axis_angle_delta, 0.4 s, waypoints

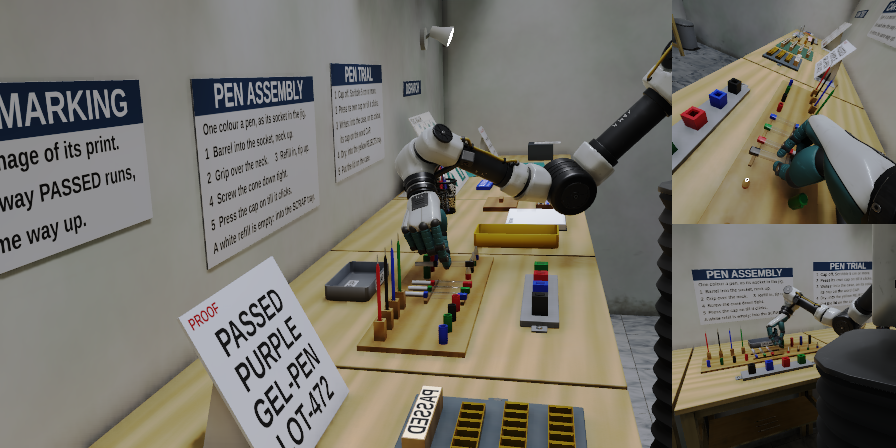R 534 -240 55, -23 22 -95, 59 80 5, 0, tips 15 35 124, 17 56 125, 7 44 65, -10 41 58, -21 40 52. Base. Camera 1095 922 394, -28 -94 -20, -95 30 -5

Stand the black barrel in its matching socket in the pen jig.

position: -0.3 2.2 1.2; rotation: 0.19 -0.80 0.57 10.0; gripper: 0.0; thumb: 0.2 0.8 -0.2; index: 0.1 -0.9 -0.3; middle: 0.0 0.1 -0.3; ring: -0.1 0.1 -0.1; little: 0.0 0.1 -0.1
base: 0.0 0.0 0.0
